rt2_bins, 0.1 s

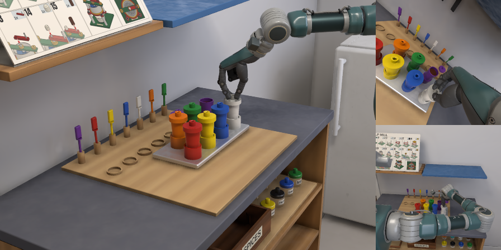R 556 -306 122, 2 0 -100, 100 6 2, 6, tips 15 36 124, 25 56 126, 6 58 126, -10 42 56, -22 42 51. Base. Camera -55 961 613, 47 -79 -38, -86 -50 -2

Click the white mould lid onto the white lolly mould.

0 129 128 132 128 128 128 255 127 124 130 129 130 130 128 130 129 128 128 128 128 128 128 128 128 128
